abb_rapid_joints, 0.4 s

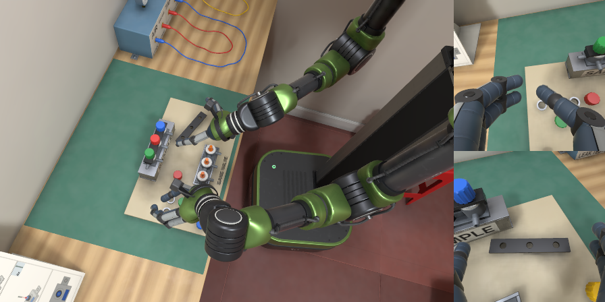R joints -43 1 96 -29 -46 151, 548 19 68, 65 -39 -65, -47 -88 6, 126, tips 0 -82 141, 12 81 142, -12 81 142. L joints 22 6 105 50 -100 42, 601 292 137, 72 -10 -69, -31 -93 -20, 17, tips 0 17 146, 12 -16 146, -12 -17 147. Torso joints 666. Camera 519 484 880, -8 -42 -90, -99 -6 11
T_ROB_R: MoveAbsJ [-42.5,1.3,95.9,-28.9,-45.8,150.7], vmax, fine, tool0;
T_ROB_R: g_MoveTo 126.1;
T_ROB_R: Set_thumb [0.0,-82.1,141.2];
T_ROB_R: Set_index [11.5,80.9,142.3];
T_ROB_R: Set_middle [-11.5,80.6,142.3];
T_ROB_L: MoveAbsJ [22.4,6.2,104.8,49.8,-99.8,41.8], vmax, fine, tool0;
T_ROB_L: g_MoveTo 16.8;
T_ROB_L: Set_thumb [0.0,17.3,145.7];
T_ROB_L: Set_index [11.5,-16.5,146.5];
T_ROB_L: Set_middle [-11.5,-16.8,146.9];
Set_torso [665.6];

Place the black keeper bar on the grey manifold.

T_ROB_R: MoveAbsJ [-41.8,1.4,94.5,-28.6,-44.2,150.7], vmax, fine, tool0;
T_ROB_R: Set_index [11.5,80.6,142.5];
T_ROB_R: Set_middle [-11.5,81.2,142.2];
T_ROB_L: MoveAbsJ [22.5,6.2,104.6,49.7,-99.6,41.8], vmax, fine, tool0;
T_ROB_L: g_MoveTo 30.7;
T_ROB_L: Set_thumb [0.0,26.3,145.7];
T_ROB_L: Set_index [11.5,-25.5,146.5];
T_ROB_L: Set_middle [-11.5,-25.8,146.9];
